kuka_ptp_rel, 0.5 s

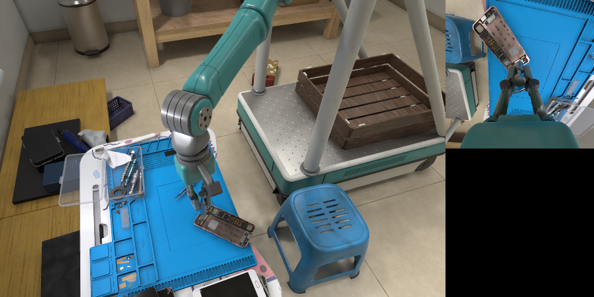R joints -44 36 42 7 -74 -60, 780 496 78, -3 14 -99, 98 21 0, 14. Camera 859 895 673, -21 -66 -72, -95 30 1

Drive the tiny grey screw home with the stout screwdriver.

PTP_REL {A1 -0.89, A2 -2.38, A3 4.17, A4 -2.19, A5 0.54, A6 22.79}
GRIP(5.1)
